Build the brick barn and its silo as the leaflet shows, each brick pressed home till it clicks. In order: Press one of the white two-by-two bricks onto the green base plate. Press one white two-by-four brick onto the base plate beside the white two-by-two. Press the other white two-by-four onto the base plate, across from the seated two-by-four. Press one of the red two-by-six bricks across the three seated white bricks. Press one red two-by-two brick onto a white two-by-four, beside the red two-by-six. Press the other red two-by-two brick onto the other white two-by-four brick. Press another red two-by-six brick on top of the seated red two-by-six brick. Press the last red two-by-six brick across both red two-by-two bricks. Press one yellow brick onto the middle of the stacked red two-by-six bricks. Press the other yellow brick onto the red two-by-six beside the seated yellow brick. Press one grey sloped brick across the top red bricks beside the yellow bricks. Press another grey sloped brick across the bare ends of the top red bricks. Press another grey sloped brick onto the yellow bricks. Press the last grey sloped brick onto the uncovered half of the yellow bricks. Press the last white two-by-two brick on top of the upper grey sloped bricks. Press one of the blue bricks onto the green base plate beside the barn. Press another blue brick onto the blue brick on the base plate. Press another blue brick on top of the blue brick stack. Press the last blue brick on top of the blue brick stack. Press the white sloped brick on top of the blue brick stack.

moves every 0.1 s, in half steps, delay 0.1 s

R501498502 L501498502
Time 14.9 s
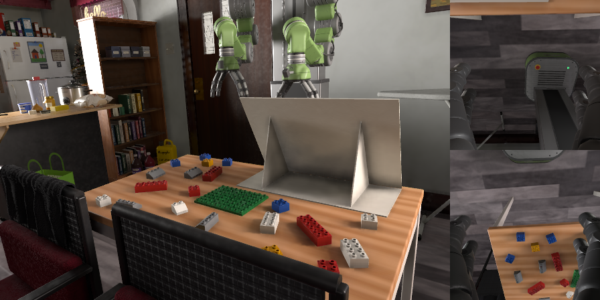C515 R504528584500600500578500438126t518426647i518574647m482574647r482426647e523486656 L563539535500600500421500562126t518574647i518426647m482426647r482574647e601495599

R503504503500492500500 L493496504500506500500
R505512505500478500500 L481494507500518500500
R510522509500460500500 L461488512500534500500
R513534512500442500500 L443482520500548500500
R514538516500428500500 L427478524500562500500
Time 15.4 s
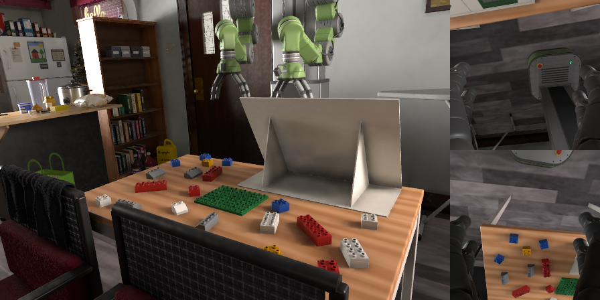C515 R506532585500600500590500457126t518426647i518574647m482574647r482426647e524487657 L557537536500600500434500575126t518574647i518426647m482426647r482574647e600494598

R513534520500420500500 L416476527500572500500
R513528526498420499500e508512531 L410474527499576502500e463480477
R518524534498424499500e510510540 L410474527501576502500e458476478
R517520536500438500500e510500540 L409474529501576502500
R514514531500456500500e508500531 L409474529499574502500
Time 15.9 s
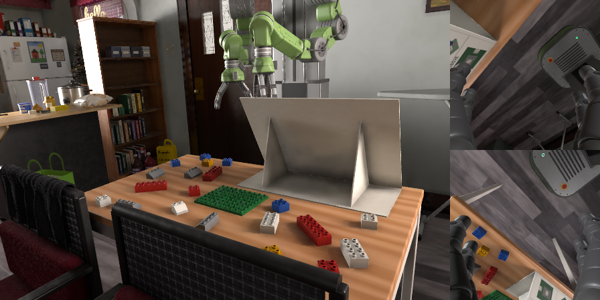C515 R510540592500600500596500527126t518426647i518574647m482574647r482426647e526490665 L533531543500600500497500600126t518574647i518426647m482426647r482574647e591490591

R507508519500474500500e503506519 L407474529500572500500
R504504507e501506504 L407472529500572500500e438462483
Re499502502 L412472526501568502500e443460489
Re500502500 L421476524501562502500e447468490
L438484520499548502500
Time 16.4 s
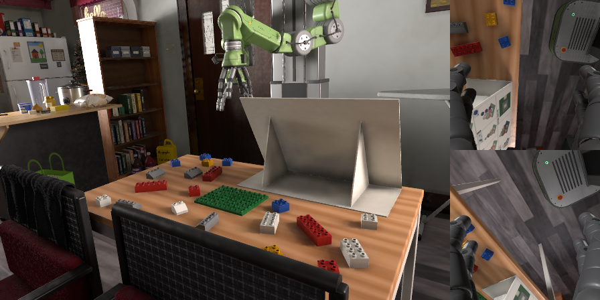C515 R511542595500600500591500542126t518426647i518574647m482574647r482426647e527490669 L508524550501600500560499580126t518574647i518426647m482426647r482574647e574483586

L458486516499534502500
L478492511499520502500
L493496504
L500498500
hold
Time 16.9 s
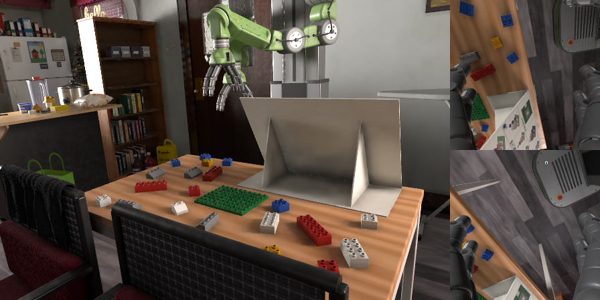C515 R511542595500600500591500542126t518426647i518574647m482574647r482426647e527491669 L500522552500600500576500565126t518574647i518426647m482426647r482574647e566480585

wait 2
R501498502
L503498503
hold
L504498501
hold
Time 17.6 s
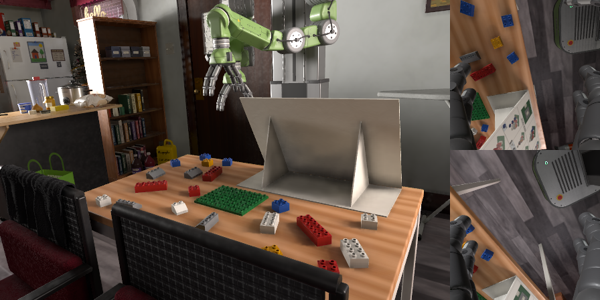C515 R511542595500600500591500542126t518426647i518574647m482574647r482426647e527490669 L500522552500600500576500565126t518574647i518426647m482426647r482574647e567480585

hold
hold
B503501500
B509503500
B516505500
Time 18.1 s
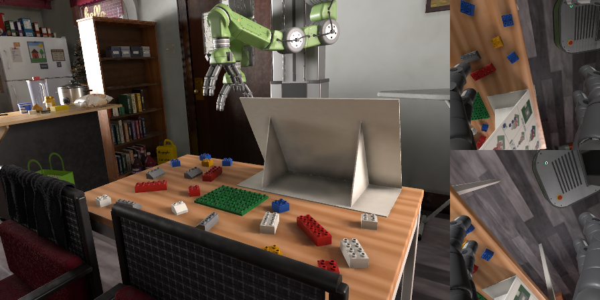C515 R511542595500600500591500542126t518426647i518574647m482574647r482426647e527490669 L500522552500600499576500565126t518574647i518426647m482426647r482574647e567480585

R501500496 B522508501
B527510501
B532511501
B537513500
B542515501
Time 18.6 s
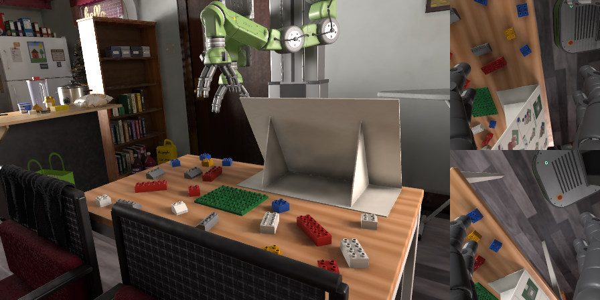C515 R506542580500600500591500542126t518426647i518574647m482574647r482426647e522490657 L495522537500600499576500565126t518574647i518426647m482426647r482574647e562480572

B546516501
B550517501
B553518501
B555519501
B557520501
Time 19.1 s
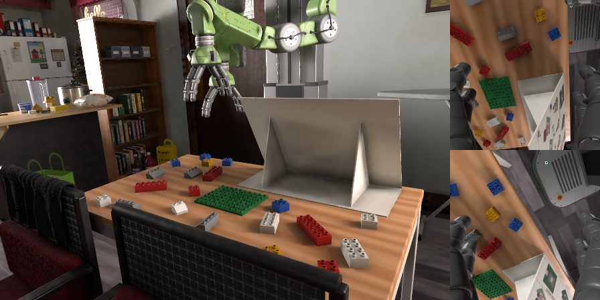C515 R497542553500600500591500542126t518426647i518574647m482574647r482426647e514490631 L486522511500600499576500566126t518574647i518426647m482426647r482574647e554480546

B559521501
B561521501
B561521501
B560520501
B559520502
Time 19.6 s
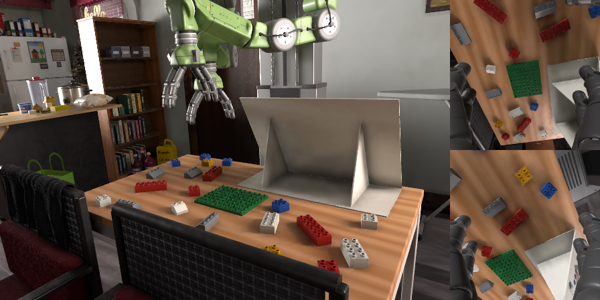C515 R486542520500600500591500543126t518426647i518574647m482574647r482426647e503490598 L476522477500600500575500566126t518574647i518426647m482426647r482574647e543480514

B557520502
B555520501
B552518501
B549517501
B546516501
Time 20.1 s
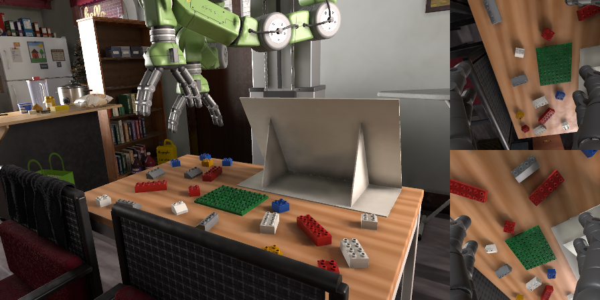C515 R477542490500600500590500543126t518426647i518574647m482574647r482426647e492490567 L466522447500600500575500566126t518574647i518426647m482426647r482574647e534480483

B542515500
B537513500
B531511501
B526509501
B520507501
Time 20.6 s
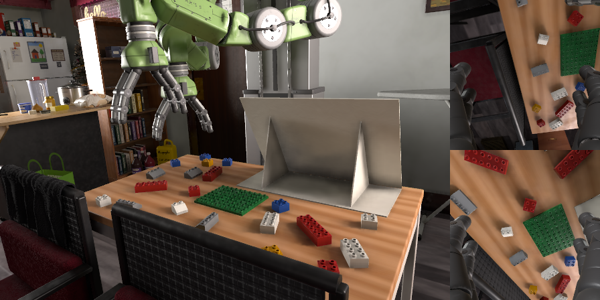C515 R470542469500600500590499543126t518426647i518574647m482574647r482426647e485490545 L460522426500600500575500566126t518574647i518426647m482426647r482574647e527480461

B514505500
B508502500
hold
hold
hold
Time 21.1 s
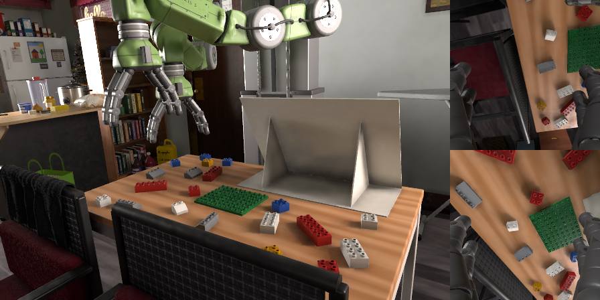C515 R468542464500600500590500543126t518426647i518574647m482574647r482426647e483490539 L458522421500600500575500566126t518574647i518426647m482426647r482574647e524480455

hold
hold
R486508496500510500500t500501500i500499500m500499500r500501500 L518502486500492500500
R468516497500522500500t500507500i500494500m500494500r500506500 L540502476500484500500
R443528495500538500500t500512500i500488500m500488500r500512500 L569504461500472500500
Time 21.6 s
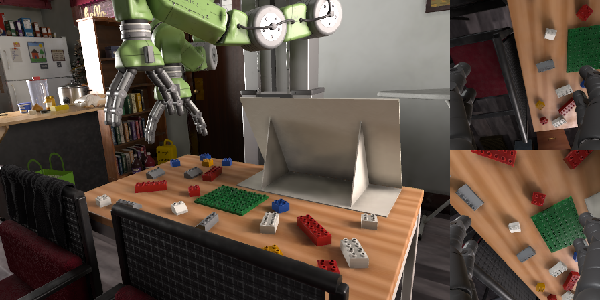C515 R466543464501600500592499539126t518427647i518573647m482573647r482427647e483491538 L460522419500600500572500569126t518574647i518426647m482426647r482574647e525480455

R423536493499552502500t500511500i500489500m500489500r500511500 L591508446500462500500
R407544491499562502500t500508499i500490499m500490499r500510499 L607512436500456500500
R397550489499566502500t500506500i500489500m500489500r500511500e490514476 L615514430500454500500e555516496
R391552489499566502500t500505500i500489500m500489500r500511500e485502477 L617514428501456498500e549516497
R387550490501566502500t500506500i500488500m500488500r500512500e484498477 L616514432501462498500e544514498
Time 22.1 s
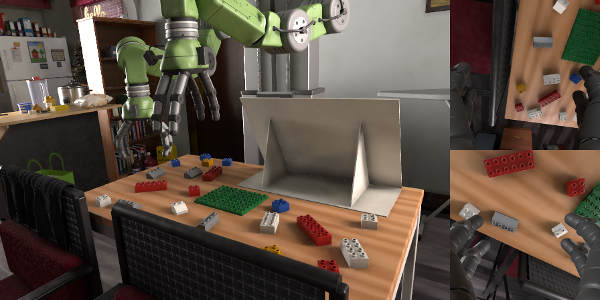C515 R439556461501600499598499481093t518443647i518553647m482553647r482447647e479495527 L490525401499600500538500592126t518574647i518426647m482426647r482574647e542484454

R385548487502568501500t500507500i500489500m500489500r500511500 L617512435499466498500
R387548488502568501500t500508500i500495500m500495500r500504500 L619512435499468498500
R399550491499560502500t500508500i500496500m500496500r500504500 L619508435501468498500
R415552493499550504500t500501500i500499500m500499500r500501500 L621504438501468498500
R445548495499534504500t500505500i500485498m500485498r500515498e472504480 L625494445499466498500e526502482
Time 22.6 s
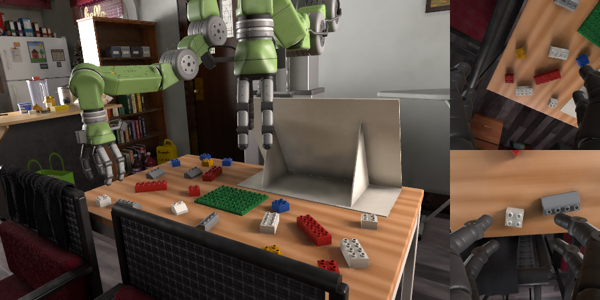C515 R413569458501600501575499434073t518454647i518543647m482543647r482457647e466497515 L518528385499600501511499599126t518574647i518426647m482426647r482574647e550485453

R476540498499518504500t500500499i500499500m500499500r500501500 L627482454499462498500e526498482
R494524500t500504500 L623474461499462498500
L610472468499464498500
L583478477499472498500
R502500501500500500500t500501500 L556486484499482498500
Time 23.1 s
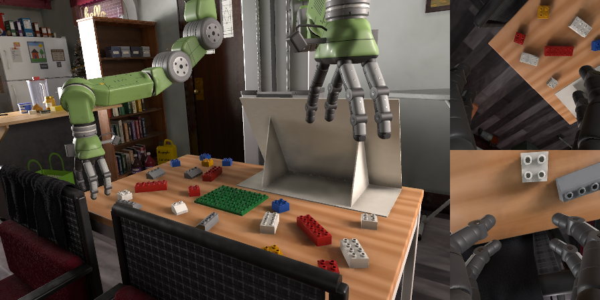C515 R408576457500600500567500425068t518457647i518541647m482541647r482459647e461498511 L550523375499600500478499597126t518574647i518426647m482426647r482574647e557483449

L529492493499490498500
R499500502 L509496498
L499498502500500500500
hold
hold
